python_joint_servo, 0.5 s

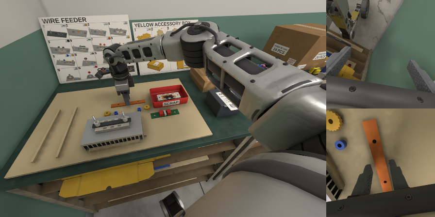R joints 96 15 -112 58 -74 76 -33, 570 -117 35, 0 0 -100, 95 -30 0, 33. L joints 132 -2 47 142 33 79 29, 20 375 246, 0 0 -100, 0 100 0, 110. Torso joints 283. Base. Head -30 45. Camera 110 -41 409, 61 -36 -70, -51 -86 0
right.servo_j([1.670, 0.262, -1.952, 1.007, -1.293, 1.326, -0.574])
right.gripper.move(0.033)
left.servo_j([2.295, -0.034, 0.817, 2.476, 0.572, 1.375, 0.508])
left.gripper.move(0.110)
torso.move(0.283)
base.move(0.000, 0.000, 0.000)
head.move(-0.531, 0.781)

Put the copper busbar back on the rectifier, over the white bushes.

right.servo_j([1.647, 0.259, -1.958, 1.002, -1.303, 1.306, -0.574])
right.gripper.move(0.000)
